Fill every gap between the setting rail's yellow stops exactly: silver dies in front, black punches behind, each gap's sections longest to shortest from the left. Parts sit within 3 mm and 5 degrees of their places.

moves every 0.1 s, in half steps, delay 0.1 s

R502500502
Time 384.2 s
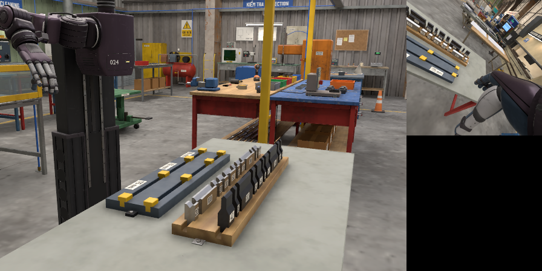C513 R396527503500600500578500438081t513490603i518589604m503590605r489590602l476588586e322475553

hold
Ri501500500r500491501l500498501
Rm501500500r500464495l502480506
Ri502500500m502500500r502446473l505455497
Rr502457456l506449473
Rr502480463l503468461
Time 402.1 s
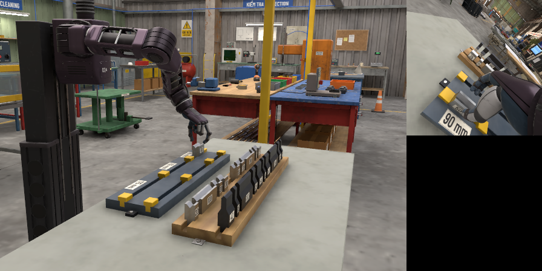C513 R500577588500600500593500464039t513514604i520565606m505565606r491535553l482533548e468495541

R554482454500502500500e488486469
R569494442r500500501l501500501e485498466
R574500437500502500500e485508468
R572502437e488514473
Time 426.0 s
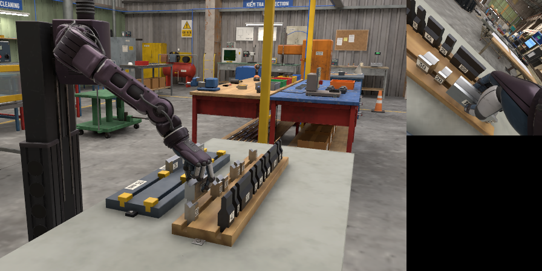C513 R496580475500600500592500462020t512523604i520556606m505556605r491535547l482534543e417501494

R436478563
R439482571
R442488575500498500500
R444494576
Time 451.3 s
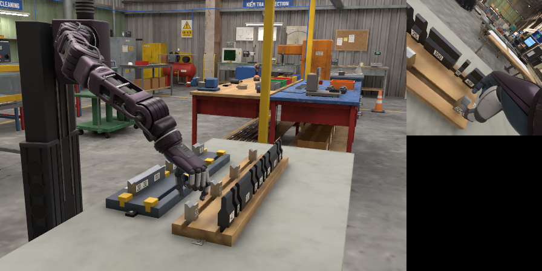C513 R495579453499600500592501462024t513514605i513564605m505537563r491534555l482533550e424511498

R499500504
R497510505
R496522503t500506500i500495500
R498530502
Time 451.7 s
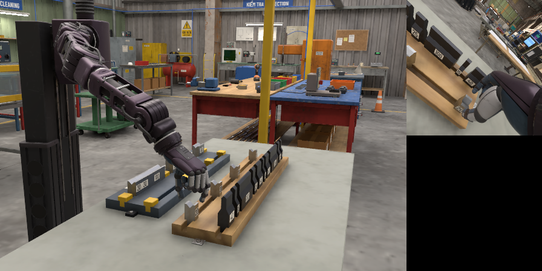C513 R495582453499600500592501462022t513515605i513563605m505537563r491534555l482533550e425513499

R498532502t500506500i500495500
R499524504t500505500i500495500
R497514505t500504500i500495500
Rt500499500i500495500
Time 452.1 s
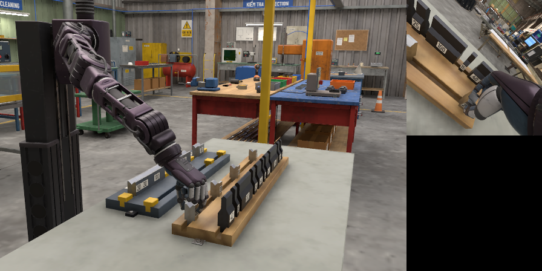C513 R495587453499600500592501462013t513521605i513557606m505537563r491534555l482533550e428517502

Rt500503499i500496499
Rt501509498i501491497m500500498r500500499l501500499
Rt501515496i502486495m500500497r500500497l501500498
Rt501515496i502486496
Rt501515496i502486496m500500497l501500498
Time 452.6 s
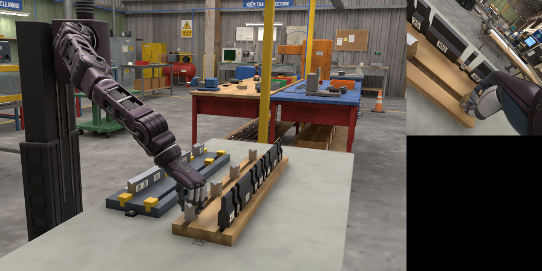C513 R495588453499600500592501462011t513522604i513556605m505537560r491534553l482533548e428517502

Rm500500497r500500498l500500498
Rr500500498
R499496504m500500497r500500498l500500498
hold
Rm500500497r500501498l500501498
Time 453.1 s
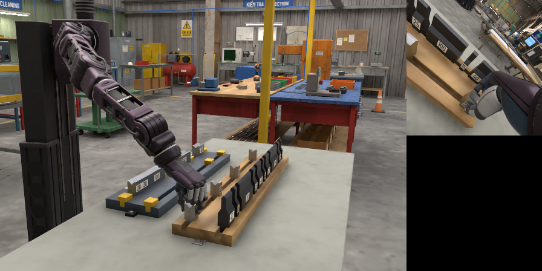C513 R495588453499600500592501462011t513522604i513556605m505537556r491533551l482533546e428517502

hold
R499496504
Rm500501498r500501498l500501498
R499494504
R499490504
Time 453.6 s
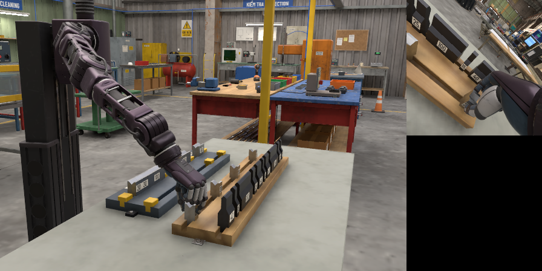C513 R495587453499600500592501462012t513522604i513556605m505538553r492535548l481535543e428517502

R499482504
R499476504
R497474505r500501499
R497474505
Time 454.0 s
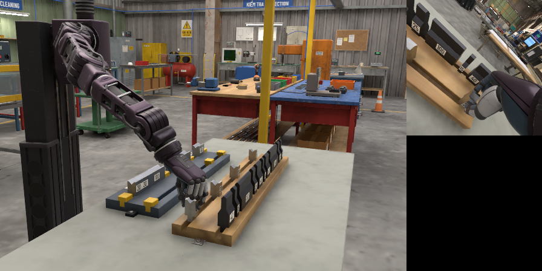C513 R495584453499600500592501462012t513522604i513556605m505538553r492535547l481535542e426514500

R499478504
hold
R499494504
hold
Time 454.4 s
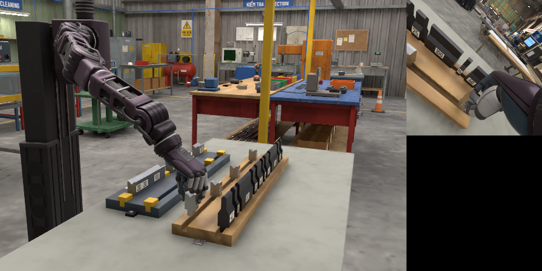C513 R495581453499600500592501462012t513522604i513556605m505538553r492536547l481535542e424512499

hold
R499476506e493480493
R498456516e479462483
R496448543e460450475
R494448574e448446475
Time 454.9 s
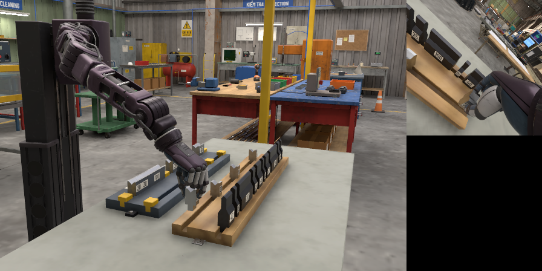C513 R495576455499600500592501461012t513522604i513556605m505538553r492536547l481535542e420505495

R495460598
R495476610
R496488616
R498494615
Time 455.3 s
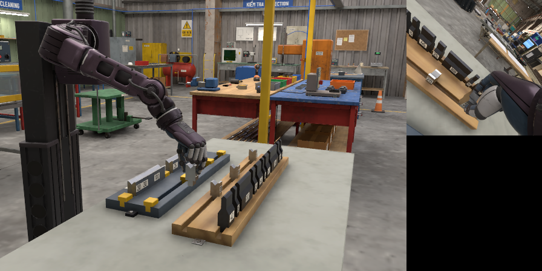C513 R495569475500600499592500461012t513522604i513556605m505538553r492536547l481535542e411499492

R498498615
R496500616
R496498618
R498498615
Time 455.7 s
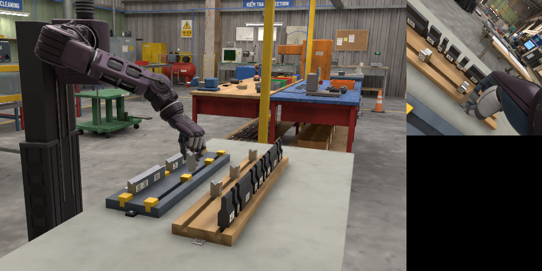C513 R494569500500600499592499461012t513522604i513556605m505538553r492536547l481535542e412500493

R498500613e540502511
R496500614500502502500
R498498613
R498498615
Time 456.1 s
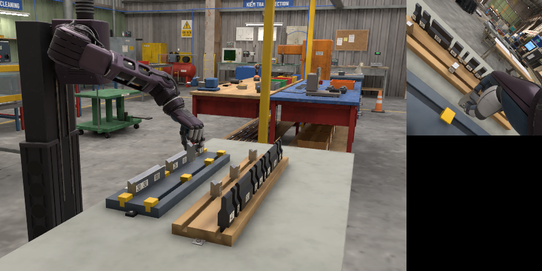C513 R494569524500600499592500461012t513522604i513556605m505538553r492536547l481535542e423502496

R498500615
R496500614e575514542
R496500616e582506551
R498500613e589486562
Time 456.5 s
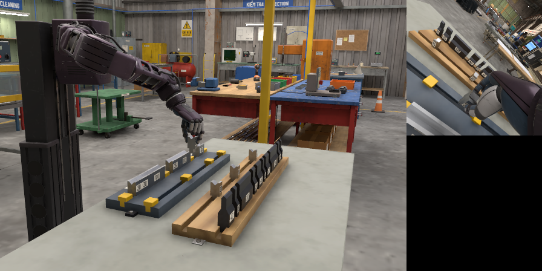C513 R493569549500600500592500460012t513522604i513556605m505538553r492536547l481535542e439505505

R497504611e593470574
R498506605e591460586
R498512587e572470583
R497520569e555482575
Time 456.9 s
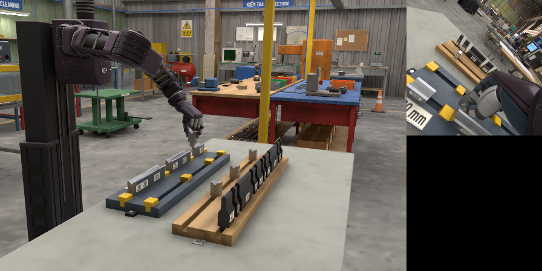C513 R493571571500600500592500461012t513522604i513556605m505538553r492536547l481535542e458498523

R500534542e536496558
R501546520e522510539
R499544508e511518525
R499534504
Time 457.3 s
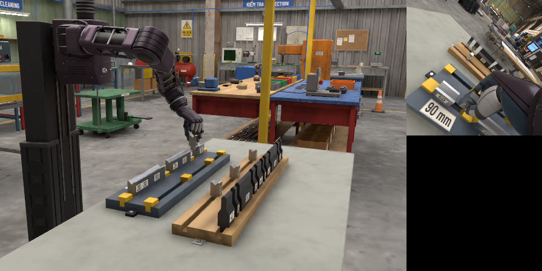C513 R494579579500600500592500461012t513522604i513556605m505538553r492536547l481535542e464500532

R498516502
Rt503515496
hold
hold
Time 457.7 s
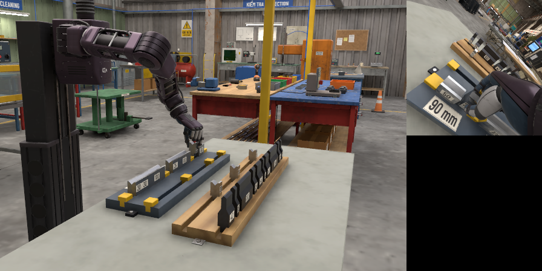C513 R494583579500600500592500461012t513522604i513556605m505538553r492536547l481535542e464501533

hold
hold
hold
R498500500
hold
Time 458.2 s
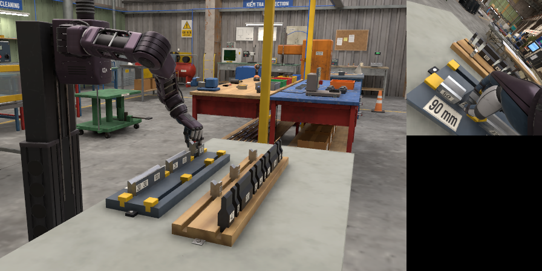C513 R494583579500600500592500461012t514522604i513556605m505538553r492536547l481535542e464502532

Rt500514496
hold
hold
R501498506500498500500
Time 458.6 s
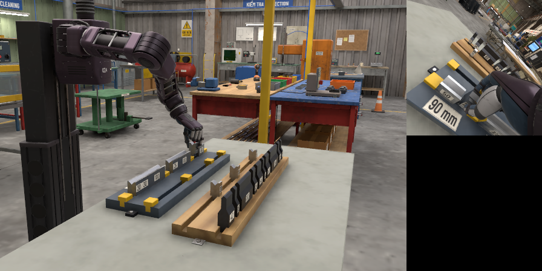C513 R494583579500600500592500461012t513523604i513556605m505538553r492536547l481535542e463502532

R501500508500494498500
R499504506
R499508506
R501510506
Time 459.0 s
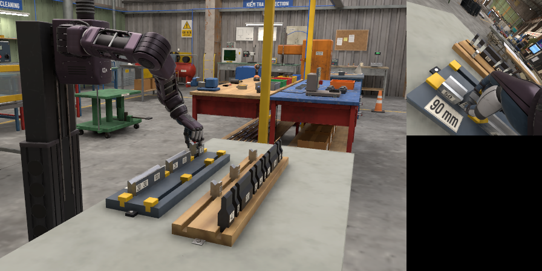C513 R494584580501600500593499463012t513523604i513556605m505538553r492536547l481535542e464503533

R501508504
R499508504
R499508504
R499506504
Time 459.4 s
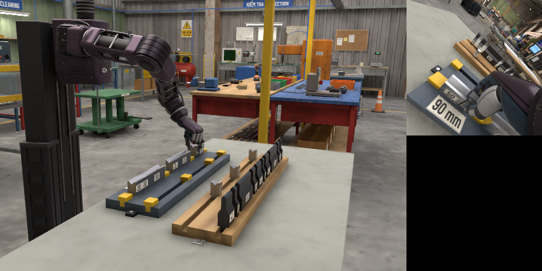C513 R494586580500600500593500463012t513523604i513556605m505538553r492536547l481535542e464504534

R499504506
R499502506
R499502504
hold
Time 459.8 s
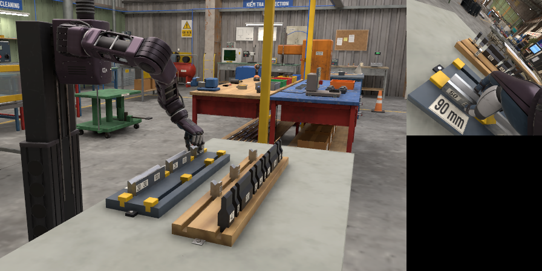C513 R494587581501600500593499463012t513523604i513556605m505538553r492536547l481535542e464505534

R498500502
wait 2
Rt501507498i501492498
R498500500t500499500i500499500
Rt500498500i500502500
R498498500t500496500i500504500
Rt500493500i500508500m500499502r500500501l500500501
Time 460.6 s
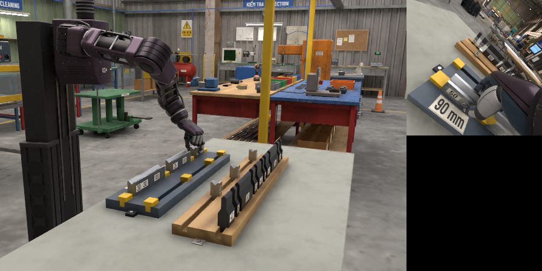C513 R494587581501600500593499463016t513520604i513558605m505538553r492536547l481535542e464505534

R498494502i500507500m500499506r500498505l501498504
R498478502i500504500m500499507r500499504l500499503
R500462500m500499506r500498504l501498505
R503450494m500500504r500500504e499458490
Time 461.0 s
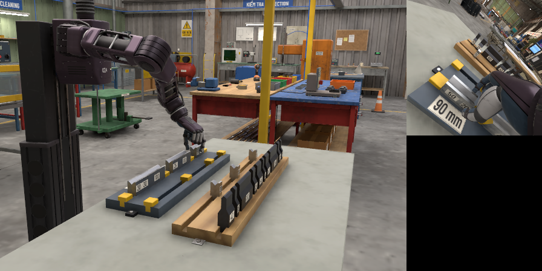C513 R495583581501600500593499463024t513514604i513565605m505536560r492534551l482534546e464503533

R508450483l501499503
R520460457r500500503
R533476431m500500501l500500501
R542492413500502502500l500500501
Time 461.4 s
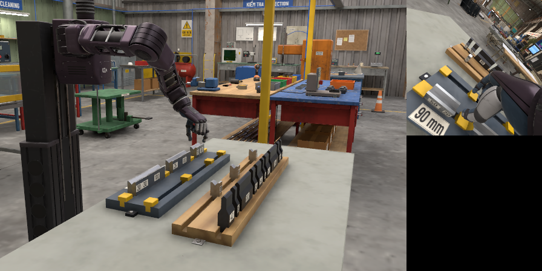C513 R499575572501600500593499463024t513514604i513565605m505536562r492534555l482533549e460495525

R546500407
R546502407
R548502407
R547504405
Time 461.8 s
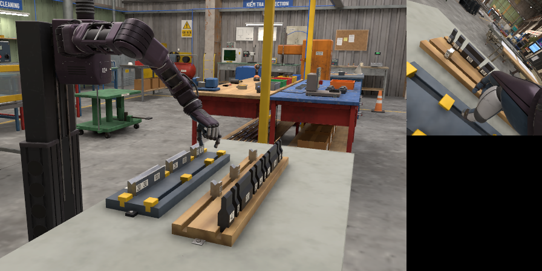C513 R509575551499600500593501462024t513514604i513565605m505536562r492534555l482532550e452494515

R550506406
R553508414500502498500
R556510422e495530497
R549510447
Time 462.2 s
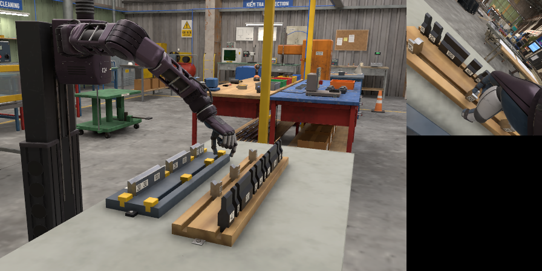C513 R521577531499600500592501462024t513514604i513565605m505536562r492534555l482532550e449497513

R538508468
R521504489
hold
hold
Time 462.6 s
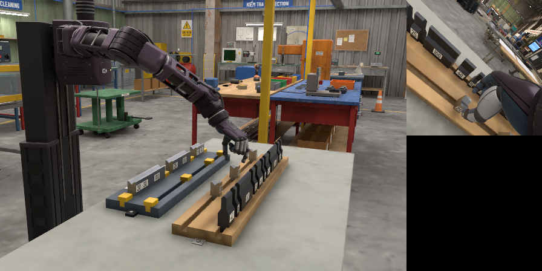C513 R526579527500600500592500462024t513514604i513565605m505536562r492534555l482532550e451499514

hold
R498512502
R498524500t499505500i499495500
R498530502
